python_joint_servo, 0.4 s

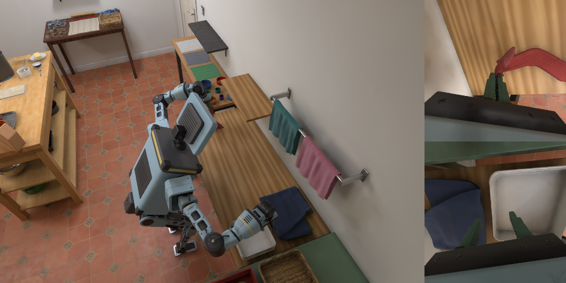R joints 115 83 -72 101 -92 91 -83, 477 -514 891, 15 0 -99, -97 -18 -14, 60. L joints 129 87 -75 106 102 -84 -102, 480 464 981, 37 -24 -90, -76 49 -44, 3. Torso joints 315. Base. Camera 17 -1094 2349, 19 65 -73, 94 -33 -4
right.servo_j([2.000, 1.446, -1.263, 1.762, -1.606, 1.594, -1.441])
right.gripper.move(0.060)
left.servo_j([2.252, 1.524, -1.313, 1.849, 1.780, -1.473, -1.784])
left.gripper.move(0.003)
torso.move(0.315)
base.move(0.000, 0.000, 0.000)

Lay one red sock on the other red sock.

left.servo_j([2.215, 1.586, -1.331, 1.895, 1.782, -1.420, -1.812])
left.gripper.move(0.001)
